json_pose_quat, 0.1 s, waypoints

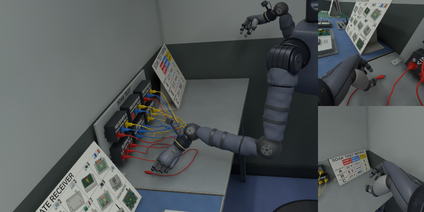R 535 -277 384, 41 52 -75, 89 -40 21, 13, tips 15 27 125, 15 67 125, 6 44 74, -10 40 66, -21 39 59. L 490 563 49, 65 14 -74, 20 -98 0, 12, tips 15 -28 124, 15 -66 125, 7 -43 74, -10 -40 66, -21 -39 59. Base. Camera -504 1432 953, 65 -62 -43, -73 -66 -15
{"right": {"position": [0.535, -0.277, 0.384], "rotation": [0.102, -0.765, -0.537, -0.340], "gripper": 0.013, "thumb": [0.015, 0.027, 0.125], "index": [0.015, 0.067, 0.125], "middle": [0.006, 0.044, 0.074], "ring": [-0.010, 0.040, 0.066], "little": [-0.021, 0.039, 0.059]}, "left": {"position": [0.490, 0.563, 0.049], "rotation": [0.037, -0.929, -0.096, -0.355], "gripper": 0.012, "thumb": [0.015, -0.028, 0.124], "index": [0.015, -0.066, 0.125], "middle": [0.007, -0.043, 0.074], "ring": [-0.010, -0.040, 0.066], "little": [-0.021, -0.039, 0.059]}, "base": [0.000, 0.000, 0.000]}

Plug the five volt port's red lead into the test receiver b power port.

{"right": {"position": [0.534, -0.277, 0.385]}, "left": {"position": [0.498, 0.566, 0.048], "rotation": [0.037, -0.929, -0.096, -0.356], "gripper": 0.013, "thumb": [0.015, -0.027, 0.125], "index": [0.015, -0.065, 0.125], "ring": [-0.010, -0.040, 0.065], "little": [-0.021, -0.039, 0.060]}}
